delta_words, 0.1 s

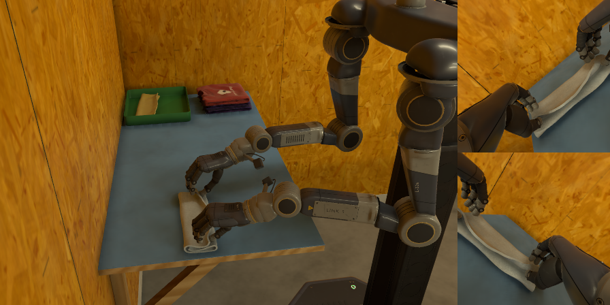R -95 724 1024, -44 88 -17, -83 -47 -30, 18, tips 15 30 124, 21 64 125, 4 64 125, -12 61 121, -28 65 110. L -62 725 832, -46 89 4, 89 46 -4, 18, tips 15 -30 124, 21 -63 125, 4 -64 125, -13 -63 122, -28 -64 109. Base. Camera 1564, 0 50 87, 100 1 0

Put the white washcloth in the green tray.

R right 2 away 1 tipaway 1 tipright 3 open 1t500500500i500500500m500500500r500503500l500500500 L right 2 away 1 cw 1 tipright 3 open 1t500500501i500499500m500501501r500499500l500499500 B500500500
